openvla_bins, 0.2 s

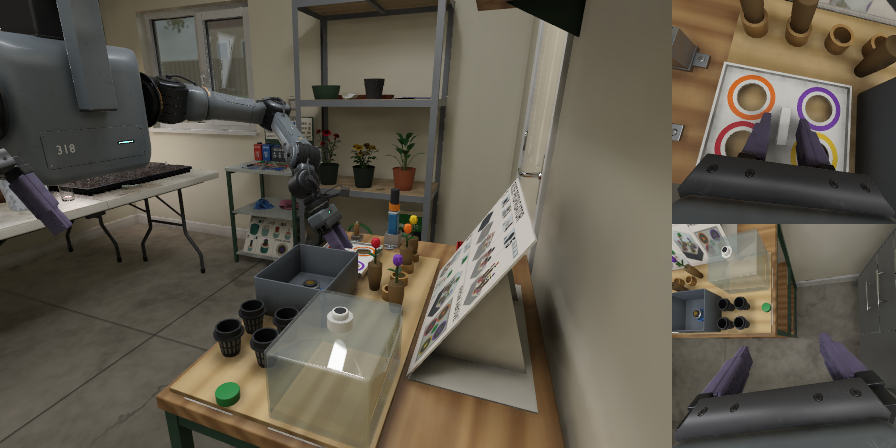R -350 22 408, 49 82 30, -22 45 -87, 94. L 21 68 1027, 52 85 6, -38 30 -88, 36. Base. Camera 436, 0 -95 -32

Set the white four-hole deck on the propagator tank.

128 128 128 128 128 128 255 128 128 128 128 128 128 17 128 128 128
